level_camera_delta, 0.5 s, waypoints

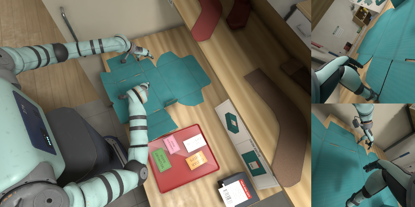R -46 850 417, 0 100 0, 30 0 96, 81, tips 13 -11 103, 17 89 104, 3 89 106. L -41 893 671, 18 97 16, -98 19 -6, 51, tips 11 5 104, 13 -82 105, 5 -37 63. Base. Camera 912, 2 92 40, 100 -2 0

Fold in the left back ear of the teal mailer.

R500543500500500500500t500500500i500500500m500501500 L508500479494508502483t502488488i500512486m500500500 B500500500
